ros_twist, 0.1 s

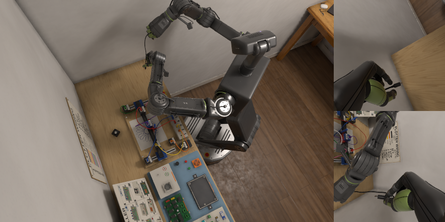R 530 79 465, 59 0 -81, 0 100 0, 0, tips 14 40 125, 16 52 126, 6 44 68, -10 41 61, -22 40 55. L 564 107 203, 64 31 -70, 0 92 40, 5, tips 15 -32 124, 16 -61 125, 6 -43 74, -10 -40 66, -22 -39 59. Base. Camera 68 761 1424, 17 -34 -92, -86 -51 3

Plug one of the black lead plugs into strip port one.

right_twist: {linear: {x: 0.000, y: 0.000, z: 0.000}, angular: {x: 0.00, y: 0.00, z: 0.00}}
right_gripper: {position: 0.000}
right_thumb: {thumb_x: 0.000, thumb_y: 0.000, thumb_z: 0.000}
right_index: {index_x: 0.000, index_y: 0.000, index_z: 0.000}
right_middle: {middle_x: 0.000, middle_y: 0.000, middle_z: 0.000}
right_ring: {ring_x: 0.000, ring_y: 0.000, ring_z: 0.000}
right_little: {little_x: 0.000, little_y: 0.000, little_z: 0.000}
left_twist: {linear: {x: 0.000, y: 0.000, z: 0.000}, angular: {x: 0.00, y: 0.00, z: 0.00}}
left_gripper: {position: 0.005}
left_thumb: {thumb_x: -0.010, thumb_y: 0.009, thumb_z: 0.013}
left_index: {index_x: 0.000, index_y: -0.001, index_z: 0.011}
left_middle: {middle_x: 0.002, middle_y: -0.005, middle_z: 0.021}
left_ring: {ring_x: 0.000, ring_y: 0.000, ring_z: 0.025}
left_little: {little_x: 0.004, little_y: 0.000, little_z: 0.015}
cmd_vel: {linear: {x: 0.000, y: 0.000}, angular: {z: 0.00}}
